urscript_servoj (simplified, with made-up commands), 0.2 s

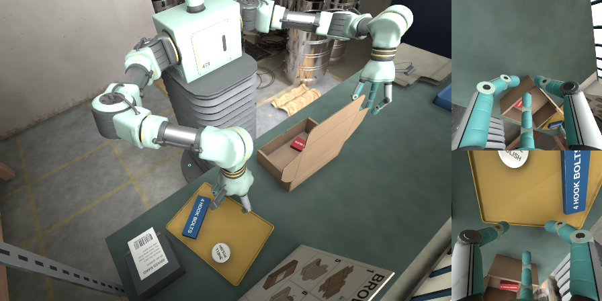R joints 104 39 -108 82 -108 99 20, 569 -266 878, 0 0 -100, -99 16 0, 68, tips 0 -42 147, 37 21 147, -36 21 146. L joints 81 40 -57 83 -139 117 -10, 618 240 944, 26 -24 -94, 95 -13 29, 29, tips 0 23 146, 20 -11 147, -20 -11 147. Torso joints 259. Base. Camera 838 -431 1503, -54 31 -78, 59 80 -10
right: servoj([1.8147, 0.6794, -1.8896, 1.4322, -1.8868, 1.7248, 0.3442])
right: rq_move(132)
right: set_thumb([0.000, -0.042, 0.147])
right: set_index([0.037, 0.021, 0.147])
right: set_middle([-0.036, 0.021, 0.146])
left: servoj([1.4089, 0.6931, -0.9911, 1.4465, -2.4302, 2.0416, -0.1707])
left: rq_move(202)
left: set_thumb([0.000, 0.023, 0.146])
left: set_index([0.020, -0.011, 0.147])
left: set_middle([-0.020, -0.011, 0.147])
set_torso([0.259])
set_base([0.000, 0.000, 0.0000])

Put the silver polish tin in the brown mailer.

right: servoj([1.7856, 0.6920, -1.9192, 1.1968, -1.8713, 1.7214, 0.1860])
right: set_index([0.037, 0.022, 0.147])
right: set_middle([-0.037, 0.021, 0.146])
left: rq_move(203)
left: set_thumb([0.000, 0.022, 0.146])
left: set_index([0.020, -0.012, 0.147])
left: set_middle([-0.020, -0.011, 0.146])
set_base([0.000, 0.000, 0.0001])
